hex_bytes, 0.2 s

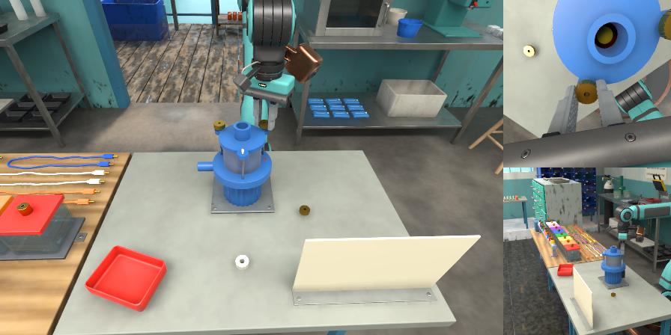R 39 363 572, 0 100 0, -90 0 43, 24. Camera 582, 1 66 75, 100 -2 0

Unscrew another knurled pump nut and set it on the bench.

8048007FE80D8067C4DCD
